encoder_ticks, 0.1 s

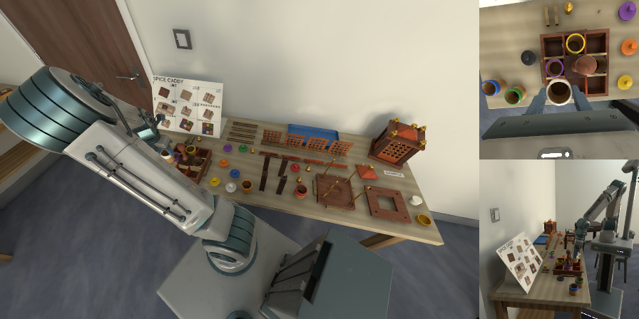R joints -21 35 -42 112 23 35 36, 534 -134 142, 9 -19 -98, -93 -38 -1, 51. Torso joints 558. Base. Head -55 52. Camera -33 89 742, 36 -50 -79, -82 -58 0
1806,2443,1572,3327,2307,2443,2459,51,558,0,0,2048,1427,2639

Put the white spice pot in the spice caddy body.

1813,2411,1582,3425,2312,2369,2429,41,558,0,0,2048,1427,2639
